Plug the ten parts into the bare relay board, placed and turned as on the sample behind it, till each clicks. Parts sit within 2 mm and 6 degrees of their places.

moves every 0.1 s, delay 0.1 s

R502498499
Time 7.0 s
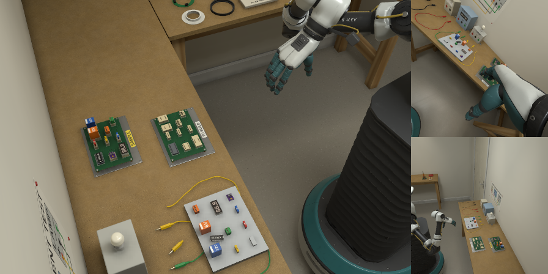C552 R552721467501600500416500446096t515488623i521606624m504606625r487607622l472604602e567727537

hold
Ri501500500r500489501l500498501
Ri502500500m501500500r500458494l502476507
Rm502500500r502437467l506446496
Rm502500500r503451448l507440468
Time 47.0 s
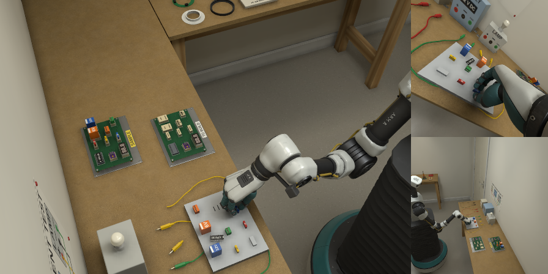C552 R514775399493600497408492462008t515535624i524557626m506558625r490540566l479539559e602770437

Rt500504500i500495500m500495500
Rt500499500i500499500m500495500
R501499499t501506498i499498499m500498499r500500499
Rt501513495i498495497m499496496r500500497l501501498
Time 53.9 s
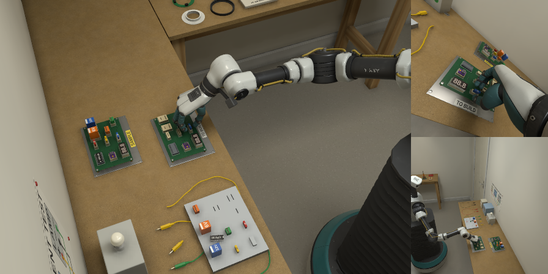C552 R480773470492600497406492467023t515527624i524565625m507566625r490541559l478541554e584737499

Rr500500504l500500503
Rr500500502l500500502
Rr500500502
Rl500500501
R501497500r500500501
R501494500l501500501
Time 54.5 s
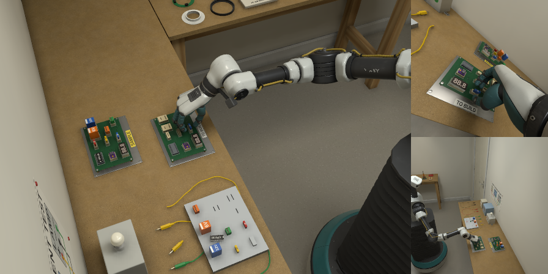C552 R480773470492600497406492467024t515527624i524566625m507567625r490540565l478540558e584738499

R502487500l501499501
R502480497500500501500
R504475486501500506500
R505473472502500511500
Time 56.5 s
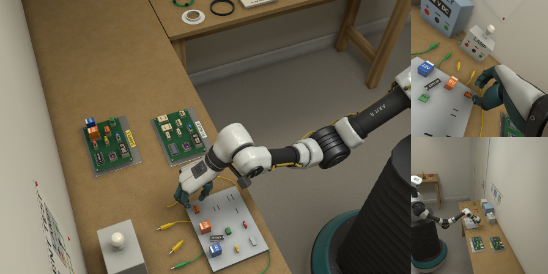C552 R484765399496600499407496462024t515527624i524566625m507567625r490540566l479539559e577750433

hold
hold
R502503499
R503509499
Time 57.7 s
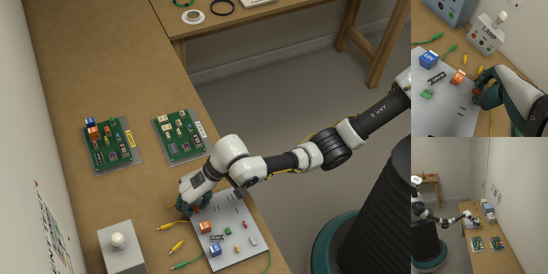C552 R485775399500600500407500462024t515527624i524566625m507567625r490540566l479539559e579752433

hold
Rt500504500i500496500m499495500
hold
Ri500496500m500495500
Rt500503500i500496500m500495500
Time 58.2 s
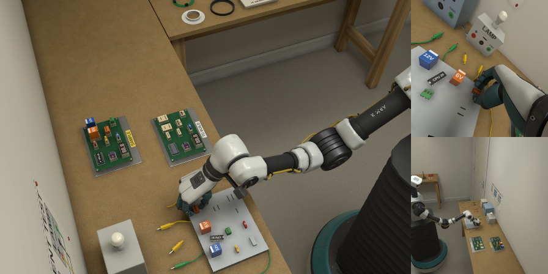C552 R485775399499600500407500462017t515531624i524563625m506563625r490540566l479539559e579752433

Ri500496500m500495500
Rt500503500i500496500m500495500
Rt500501500i500496500m500495499
Rt500499500i500495500m500500499
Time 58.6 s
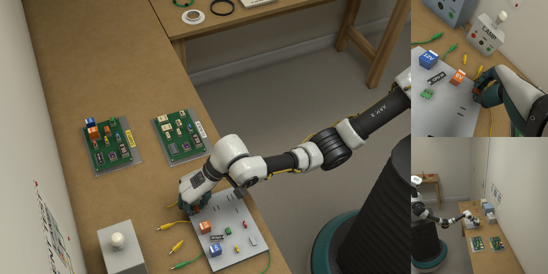C552 R485775399499600500407500462011t515532624i524559625m506558626r490540566l479539559e579752433

Rt501507498i499498499m500496498
Rt502516495i499496498m500493497r500500497l500500498
Rt503522492i498493496m499490495
Rt502520493i498491496r500500497l501500497
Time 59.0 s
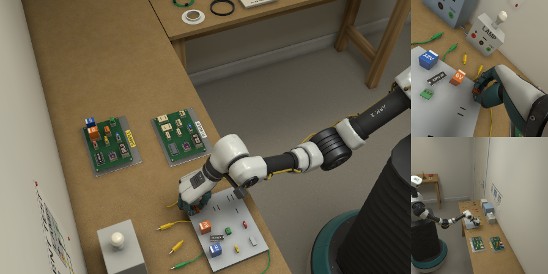C552 R485775399499600500407500462009t515534624i524558625m507557625r490540564l479539558e579752433

R502497500m499489495r500500497
R502495500r500500497l501501498
R501489500r500500497l500500498
R501481500
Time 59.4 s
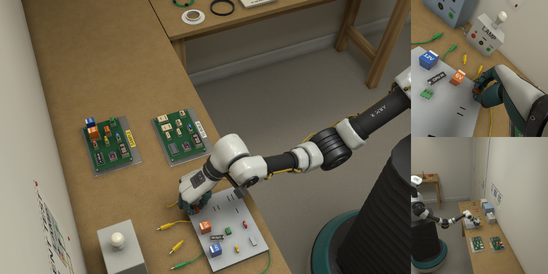C552 R485774399499600500407500462008t515534624i523558625m506557625r490540561l479540555e579752433

R500474509r500501497l500500498
R497471524
R494474540
R491482550r499501498l500501499
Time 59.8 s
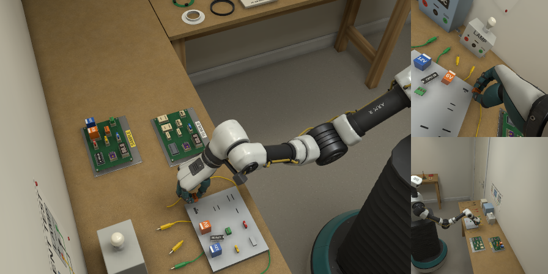C552 R484765405499600500407499462008t515534624i523558625m506556625r491541558l479540553e576750435

R491490555
R491494557500501500500
R491496558i499491497r500502499l500501499
R490497558
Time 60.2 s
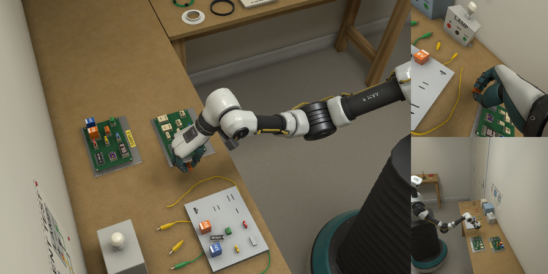C552 R480761428499600500407500463008t515534624i523558625m506556625r490542556l478541552e572747454

R490497558
R491498558
R491500557500501500500
R491502558
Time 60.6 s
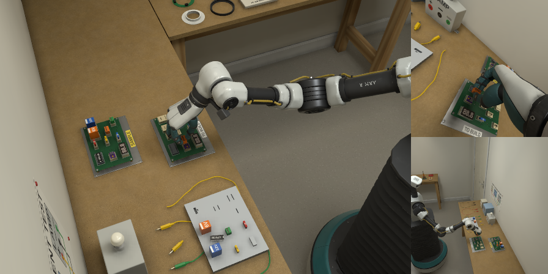C552 R475761452499600500407500463008t515534624i524557625m506557625r490543556l478542551e572742473

R491506554
R492510547
R495514534
R499516517
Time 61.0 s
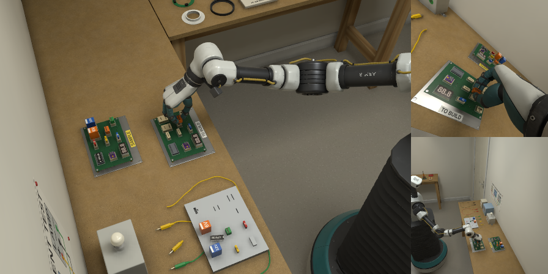C552 R471765474500600500407500464008t515534624i524557625m506557625r490543556l478542551e572735483

R501513504
R502506499
hold
R502498500
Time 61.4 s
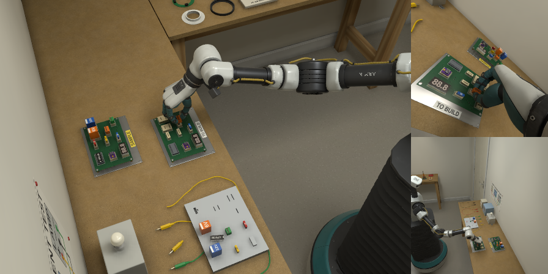C552 R471770476499600500407500464008t515534624i524557625m506557625r490543556l478542551e572735484

hold
hold
R501498499501498501500
R501498499501496501500
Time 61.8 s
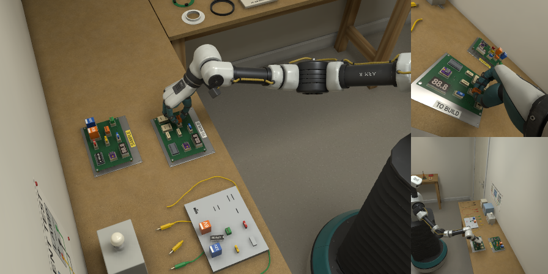C552 R471770476499600500407500464008t515534624i524557625m506557625r490543556l478542551e572735484

R501499499500496501500
R502500499
R502501500
R502501500
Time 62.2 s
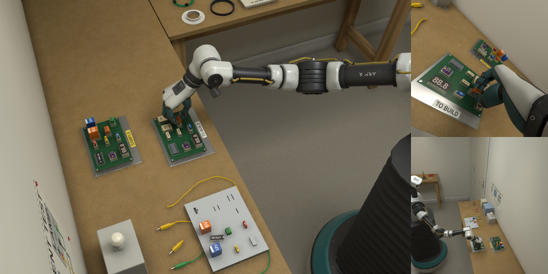C552 R470771476498600501409499460008t515534624i524557625m506557625r490543556l478542551e572735484

R502502499
R502502499
R502503500
R502503500500500499500
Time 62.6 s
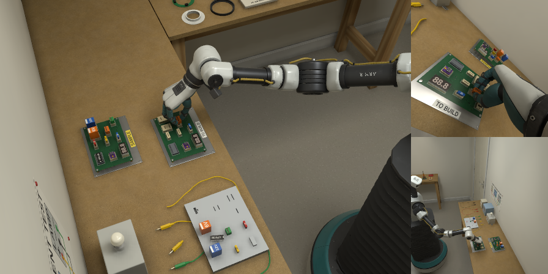C552 R470771476498600501409498460008t515534624i524557625m506557625r490543556l478542551e572735484

hold
R502503499
hold
hold
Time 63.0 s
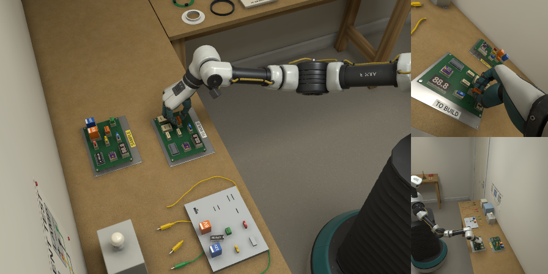C552 R470771476498600501409499460008t515534624i524557625m506556625r490543556l478542551e572735483

R503506500t502528488i497487495m499486493
R503509500501500499500t503532484i497485493m499484491
R503512500t503533484i497484493m498483491
R503515499500500498500m496482491
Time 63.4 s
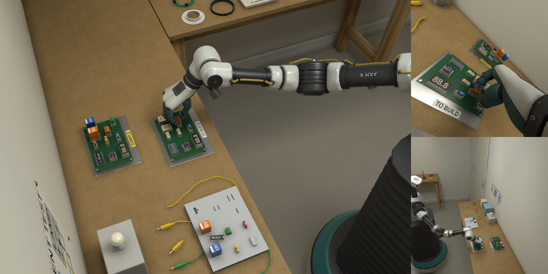C552 R470772476498600501408499460007t515535623i524557625m510557625r490543556l478542551e572735483

R503517499
R503520499500500497500t504533484
R503520500
R503521500
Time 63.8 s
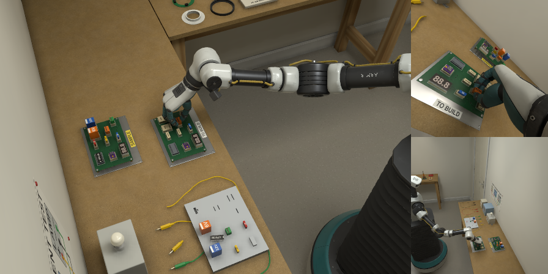C552 R470773476499600501408499460007t514535623i524556624m506556625r490543556l478542551e571735482

R503517500
R503511500
R502506500500500499500
R502502499
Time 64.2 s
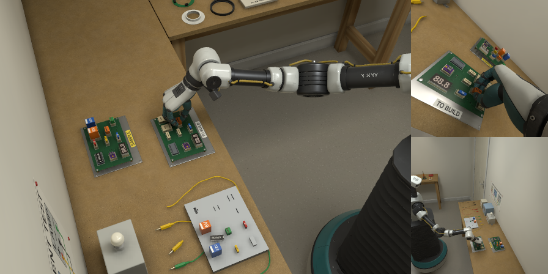C552 R470773476499600501408499460007t514535623i524556624m506556625r490543556l478542551e571735482

R503501499500500500500
hold
hold
R502501500t503526489i498488495m499486493
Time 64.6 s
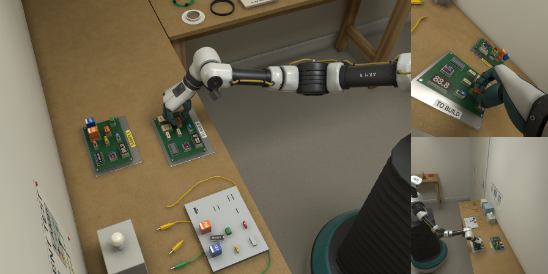C552 R470773476498600501408499460007t514535623i524557624m506556625r490543556l478542551e572735483

R502500500t501509497i499496499m500495498
Rt500499500i500501500m500501500
R502499500t500497500i500503500m500503500
R502498500t500496500i500505500m500505500
R502495500t500485500i501517500m500518500r500498504l500499501
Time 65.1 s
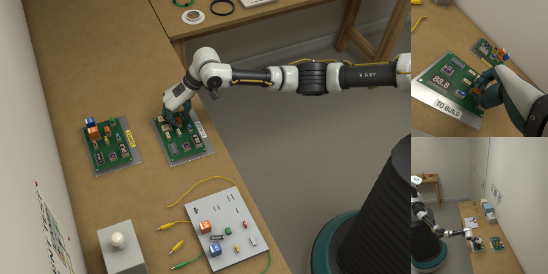C552 R470773476499600501409499460012t514532624i524559625m506559625r490543556l478542551e572735483

R502487499t501487501i500514501m500515500r500499503l501498505
R503477497501500501500t501492501m500509500r500498507l500499504
R506472485502500501500t500499500r500499504l500499503
R510471470503500501500r500500504l500500502
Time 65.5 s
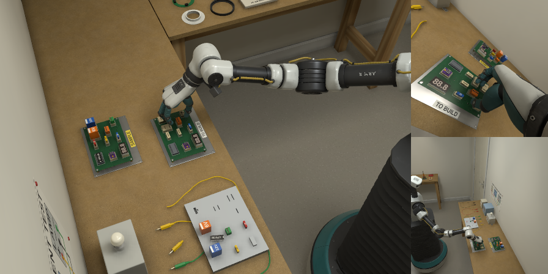C552 R471767475498600502408499460040t515519625i524574626m506574625r490541561l478540555e572734484

R513477456505500502500r500500502
R515484448506500503500r500500502l501500502
R516491444506500503500r500500502
R516494443507501503500r500500502l500500502
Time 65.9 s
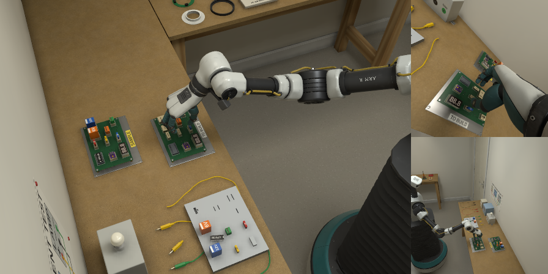C552 R475759457495599509409499460039t515520624i524574626m506574625r490541564l479540557e572739479

R516496444508501503500r500499501
R517498442508500503500l500500501
R517498443508500503500
R516499444509501503500
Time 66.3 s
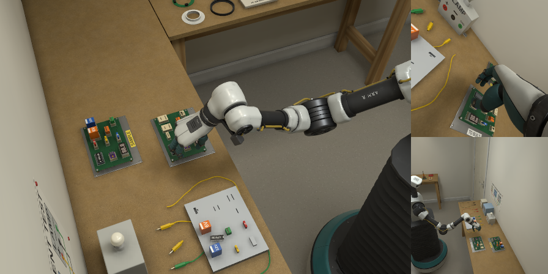C552 R481759434491598519408499460039t515520624i524574626m506574625r490540566l478539559e574749458

R515499444509501503500
R516499443509500504500
R516498444509500504500
R516498445509501504500
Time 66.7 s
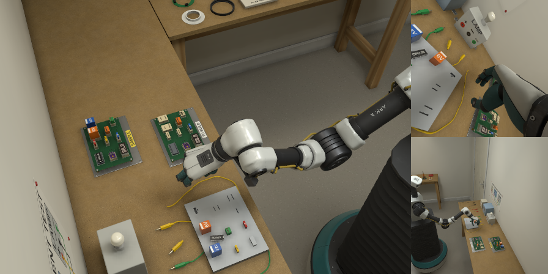C552 R487759411486594531408500461039t515520624i524574626m506574625r490540566l478539559e579752432

R516499444508501503500
R516500444508500503500
R515502444507500503500
R515504445506500503500
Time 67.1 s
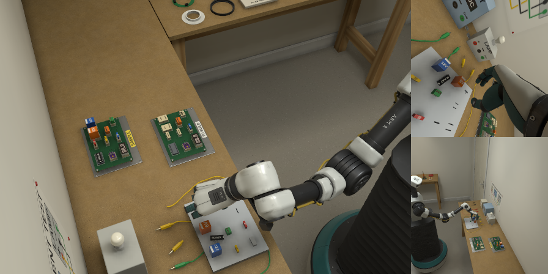C552 R493759388483589542408500462039t515520624i524574626m506574625r490540566l478539559e586749411

R514506450505500503500
R513509457504500502500
R509512472503500502500
R505513486
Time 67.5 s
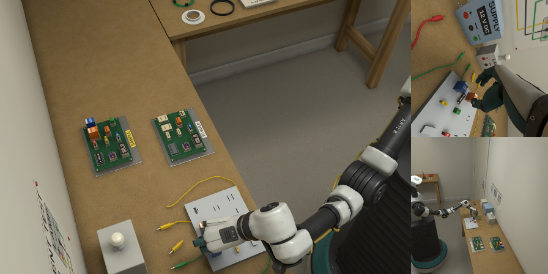C552 R498762369480585548408500462039t515520624i524574626m506574625r490540566l478539559e592742398

R502509496
hold
hold
hold
R502502500
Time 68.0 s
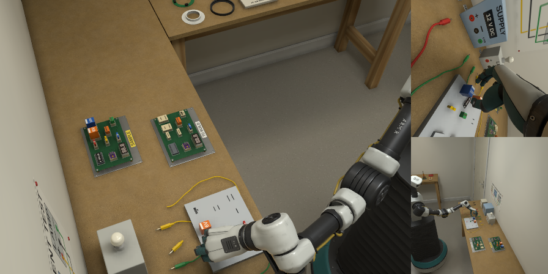C552 R498766367480585549408500462039t515520624i524574626m506574625r490540566l478539559e593742397

R502506500
R502509500
R501509500
R501509500
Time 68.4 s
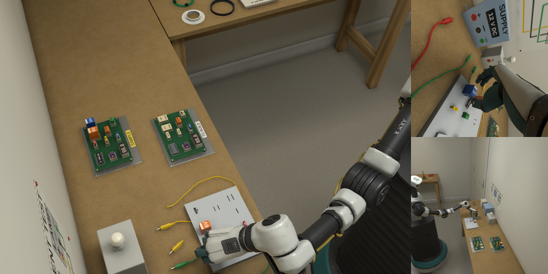C552 R498768367480585549408500462039t515520624i524574626m506574625r490540566l478539559e594743398

R501507500
R502504500
R501501500
hold
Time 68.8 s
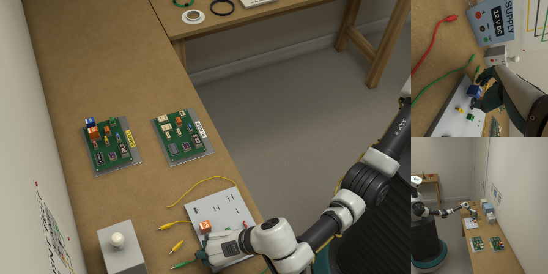C552 R498772367480585549408500462039t515520624i524574626m506574625r490540566l478539559e594744398

hold
hold
R502498500t500504500i500494500m500495500
hold
Rt500504501i500494500m500495500
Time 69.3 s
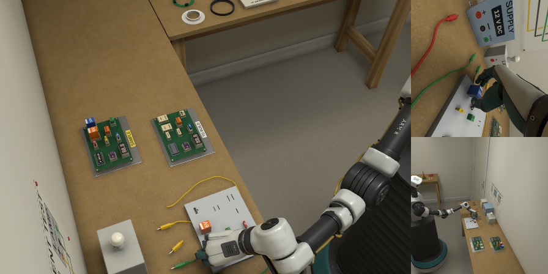C552 R498772367480585549408500462034t515522624i524571626m506571625r490540566l478539559e594744398

R501498500t500503501i500494500m500495500
Rt500504500i500494500m500495500
Rt500506500i500493500m500495500
Rt500503499i500498499m500499499
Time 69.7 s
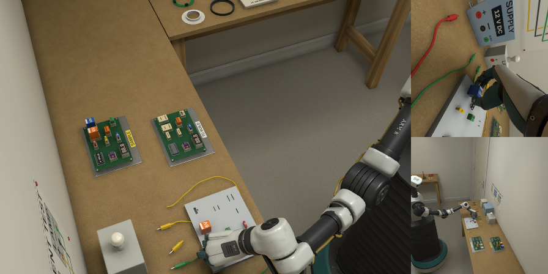C552 R498772367480585549408500462026t515525625i524565626m506566626r490540566l478539559e594744398

Rt501516496i499492497m500494497r500500499l501500499
Rt503529490i497486495m500488495r500500497l501500498
Rt504538484i497480493m499483493l501500497
R502497500r500500497
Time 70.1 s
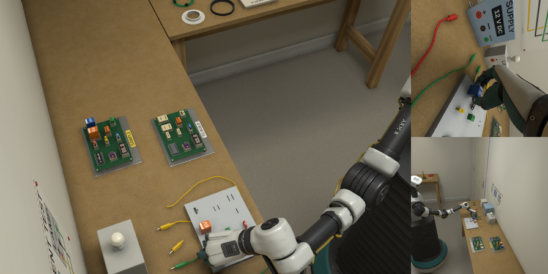C552 R498772367480585549408500462022t515527624i524564626m507565625r490540564l479539558e594744398

R502495500i497480492m499482492r500500497l500500498
R502490500t505536485r500500497l500500498
R501482500r500500497l500500498
R499475507
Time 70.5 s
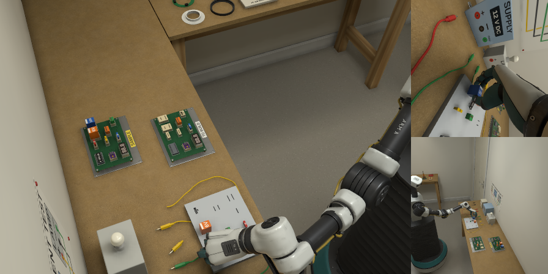C552 R498770367480585549408500462022t514527624i525563626m507565625r490540560l479540555e594744398

R494471520r500501497l500501498
R489475534500501499500
R485482545
R483489551r499501499l500501499
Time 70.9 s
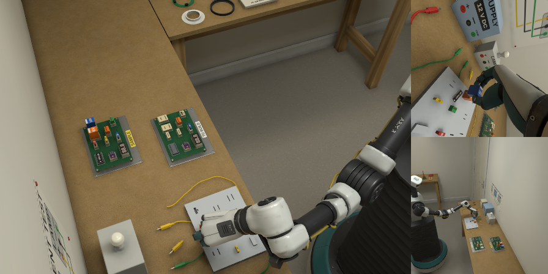C552 R495760377480585549407500462022t515527624i525563625m507565625r490541557l479541552e591743400

R482493553
R482494552
R483497553t506537484r500501499l500501499
R483497553
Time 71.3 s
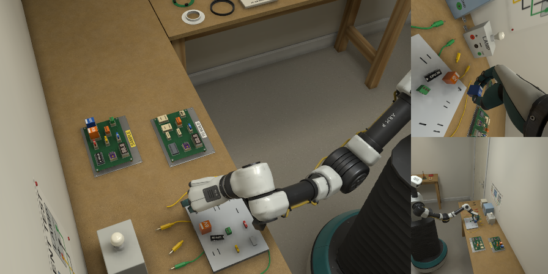C552 R487758399481585549407500462022t515527624i525563625m507565625r490541557l478542552e585748412

R482498553
R482497552
R482498552500501501500
R483498552
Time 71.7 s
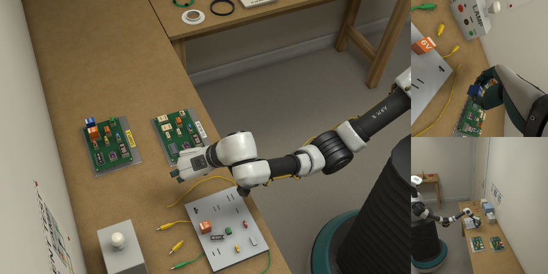C552 R479758421481585549407500463022t515527624i525563625m507564625r490542556l478542551e578750428

R482498553
R482497553
R482498552
R483498552
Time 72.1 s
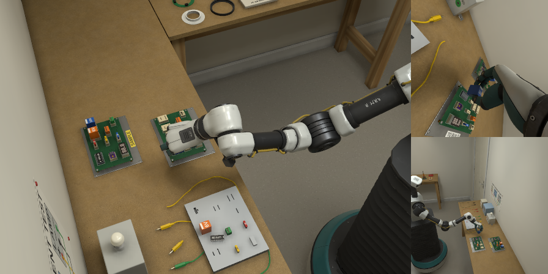C552 R471758443481585549407500463022t515527624i525563625m507564625r490542556l478542551e573749444

R483499552
R483500552
R482502552
R484505548
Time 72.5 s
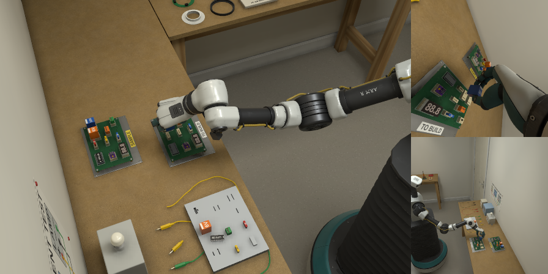C552 R463759464481585549407500463022t515527624i525563625m507564625r490542556l478542551e570743459

R487510541501500501500
R491513529
R496515514
R500512503500500500500
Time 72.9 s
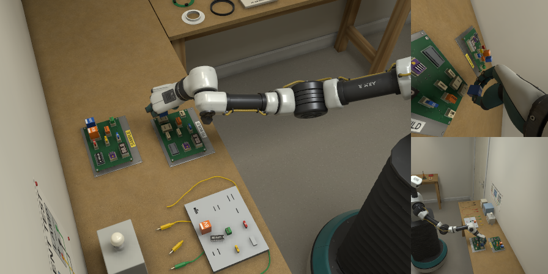C552 R458764480480585549407500464022t515527624i525563625m507564625r490542556l478542551e567738465

R502506499
hold
hold
hold
hold
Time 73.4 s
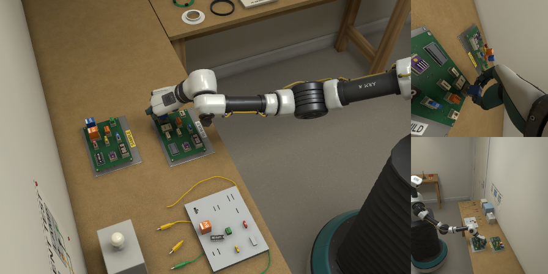C552 R458767480481585549407500464022t515527624i525563625m507564625r490542556l478542551e568739465

hold
Rt507537484r500501500
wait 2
R502497500500502501500
R502498499500504502500
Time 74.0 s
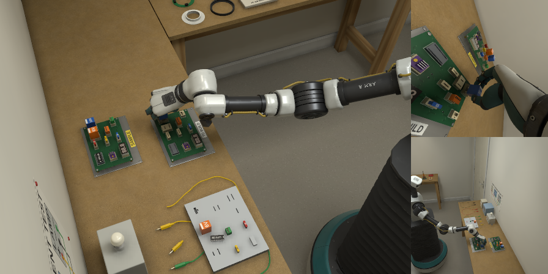C552 R458767480481585549407500464022t517527625i525564626m507564625r490543556l478542551e568739465

R502499499
hold
R501499501
R501500501
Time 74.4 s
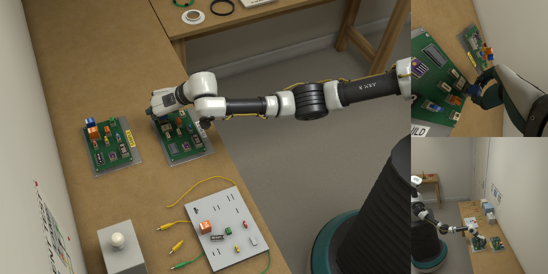C552 R458768480481585550406498467022t517527625i525564626m507563625r490543556l478542551e568739465

R502501500
R502502499500500499500t503537484m498484493
R502503499
R502504500
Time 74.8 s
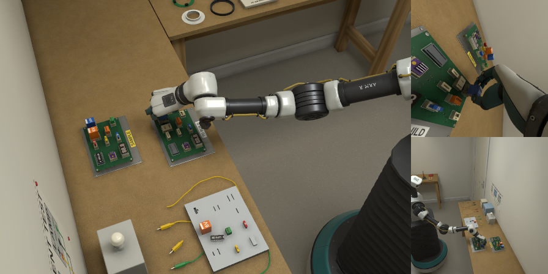C552 R458768480481585550406499467022t516527625i525564625m506564625r490543556l478542551e568739464

hold
hold
hold
R503506500t506539483i496479492m500482492
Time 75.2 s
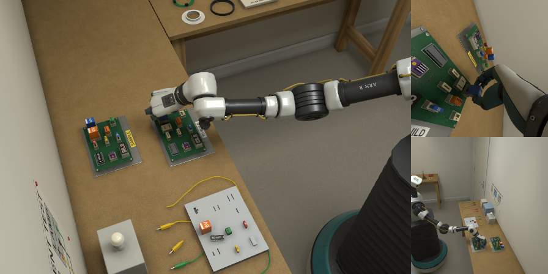C552 R458768480481585550406499467022t515527624i524563625m505564625r490543556l478542551e567739464

R503509500499500499500
R503512500
R503515500500501498500
R503518499500502497500
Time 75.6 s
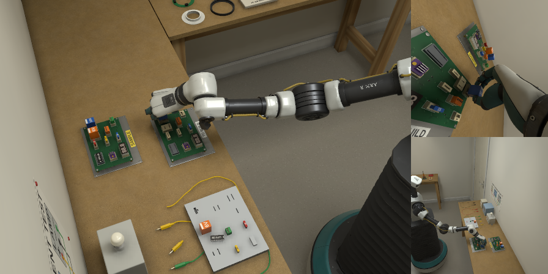C552 R458769480481585549406498467022t513527624i523563625m505564625r490543556l478542551e567739464

R503518499500502497500t506539482m500482491
R504520500499502497500
R504520500499502497500
R504523500499502496500
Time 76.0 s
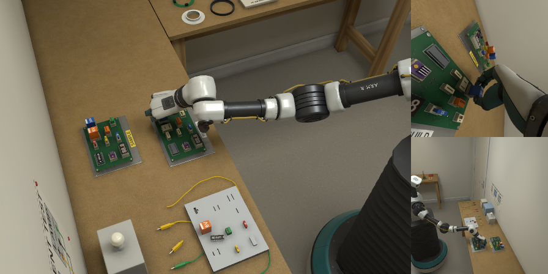C552 R458771479483585550405499469021t511527624i523563625m504564624r490543556l478542551e567738462

R504525500
R505521501
R505516501500499497500
R504512501500497497500
